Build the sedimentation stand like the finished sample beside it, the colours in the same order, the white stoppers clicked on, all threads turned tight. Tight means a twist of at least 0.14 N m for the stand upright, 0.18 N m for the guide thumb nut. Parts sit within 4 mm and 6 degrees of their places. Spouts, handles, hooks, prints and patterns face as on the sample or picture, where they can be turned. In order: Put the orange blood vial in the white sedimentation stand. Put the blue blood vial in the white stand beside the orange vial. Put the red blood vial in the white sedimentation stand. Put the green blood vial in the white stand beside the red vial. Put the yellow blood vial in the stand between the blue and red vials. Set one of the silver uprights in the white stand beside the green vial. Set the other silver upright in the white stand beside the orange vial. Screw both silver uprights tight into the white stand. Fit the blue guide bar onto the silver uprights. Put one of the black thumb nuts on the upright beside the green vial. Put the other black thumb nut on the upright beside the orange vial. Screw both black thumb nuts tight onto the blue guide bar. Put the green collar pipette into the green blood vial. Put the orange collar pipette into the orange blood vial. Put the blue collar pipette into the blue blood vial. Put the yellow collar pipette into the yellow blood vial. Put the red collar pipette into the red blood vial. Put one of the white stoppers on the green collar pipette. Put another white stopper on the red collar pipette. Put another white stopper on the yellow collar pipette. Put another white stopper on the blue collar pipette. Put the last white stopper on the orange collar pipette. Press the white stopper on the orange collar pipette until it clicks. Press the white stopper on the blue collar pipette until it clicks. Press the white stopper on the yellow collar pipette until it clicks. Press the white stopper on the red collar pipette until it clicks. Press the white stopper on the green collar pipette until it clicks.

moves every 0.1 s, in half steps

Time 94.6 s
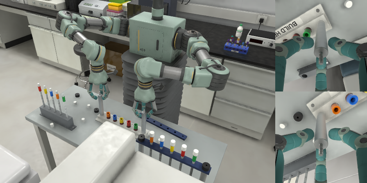C535 R454669487500600500496500400028t500478647i519511647m481511647e412592541 L508670454500600500587500451027t500521646i519489647m481489647e578617448

hold
hold
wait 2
Rt500505500i496497500m505498500 Lt500496500i496503500m505503500
hold
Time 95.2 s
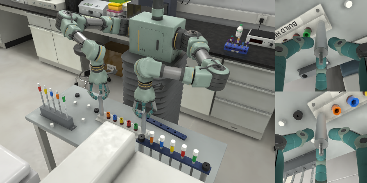C535 R454669487500600500500500400027t500479647i519511647m481511647e412592541 L508670454500600500587500451026t500521646i518489647m482490647e579617449

Rt500505500i496497500m505497500 Li495503500m505503500
Rt500505500i495498500m505497500 Lt500496501i495503500m505503500
Rt500501499i499500499m502499499 Lt500497498i495503497m506503497
Rt500509496i489494494m511493494 Lt500489495i485509491m515509491
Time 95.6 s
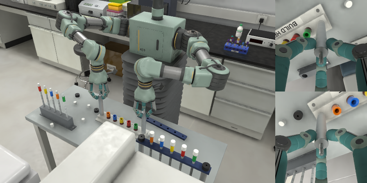C535 R454669487500600500500500400019t500483647i516509647m485509648e412592541 L508670454500600500587500451018t500518647i515491647m486492647e579617449

Rt500516491i480488487m521488486 Lt500482489i476514483m524514483
Rt500522488i474485482m526484481 Lt500480489i474515482m526515481
R501498504500524500500t500521488 L501496504500522500500
R501498502500566500500m525485482 L501494504500566500500m525514482
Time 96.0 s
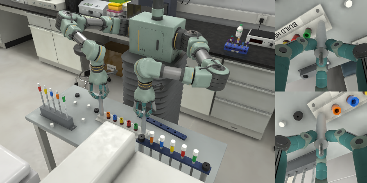C535 R454670487500600500494500400016t500485646i514508646m487508646e412592541 L508670454500600500584500446016t500516646i514492646m486493646e578617448

R501496502500606500500 L501494502499608498500
R501496502500632500500 L501496502500634500500
R501496502500642500500 L501496502500644500500
R501496502498646501500e491530498 L501496502500648500500
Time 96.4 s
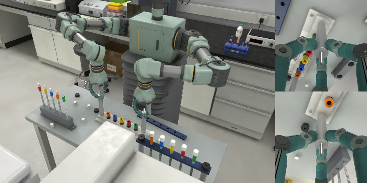C535 R454670487500600501433500426016t500485646i514508646m487509646e411594541 L508670454500600500531500405015t500516646i514492646m486493646e579612449

R501496502498648501500 L501496502498648501500
R501496502500648500500 L501494502498650501500
R501496502500648500500 L501496502500650500500
R501496502500648500500 L501496502500650500500
